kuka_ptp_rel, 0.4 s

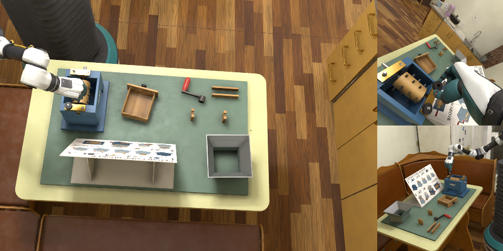R joints 23 44 97 67 -81 -32, 517 -383 250, 9 3 -100, 76 64 9, 11, tips 15 29 124, 15 64 125, 7 45 63, -10 43 56, -22 41 51. Torso joints 399. Base. Camera 1145 -796 1817, -13 33 -94, 83 54 8

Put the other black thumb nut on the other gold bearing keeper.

PTP_REL {A1 -4.88, A2 2.21, A3 11.91, A4 8.10, A5 -7.18, A6 -3.28}
GRIP(0.0)
